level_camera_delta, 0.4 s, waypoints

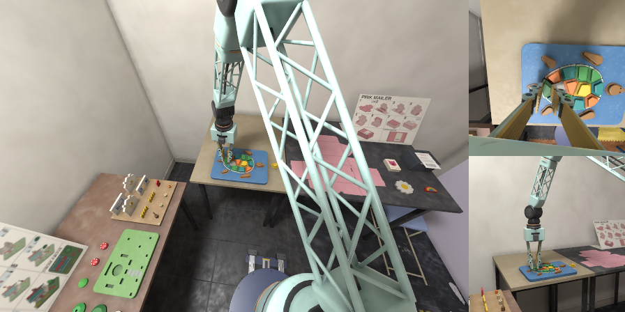R -50 763 645, 0 100 0, 97 0 -24, 23. Base. Camera 1582, 0 76 65, 100 0 0

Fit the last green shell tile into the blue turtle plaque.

R499509500500501500498 B500500500
